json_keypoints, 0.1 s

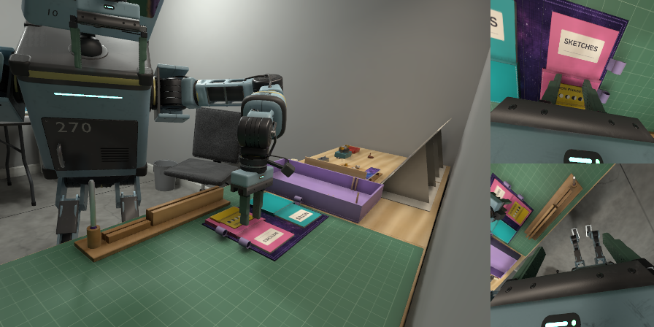R 426 65 359, 0 0 -100, 0 -100 0, 110. L 545 371 37, 6 3 -100, 51 -86 0, 40. Base. Camera 1132 83 359, -88 39 -28, 38 92 10
{"right": {"points": [426.3, 65.1, 478.5, 426.4, 130.2, 358.6, 426.5, 0.2, 358.5]}, "left": {"points": [537.7, 367.2, 156.6, 560.3, 345.0, 37.0, 529.4, 396.7, 36.7]}, "base": [0.0, 0.0, 0.000]}

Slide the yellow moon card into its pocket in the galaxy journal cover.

{"right": {"points": [426.6, 65.1, 478.4, 426.7, 130.2, 358.5, 426.8, 0.2, 358.4]}, "left": {"points": [531.1, 361.3, 147.2, 556.9, 341.9, 27.7, 526.0, 393.7, 27.9]}, "base": [-0.2, 0.1, 0.000]}
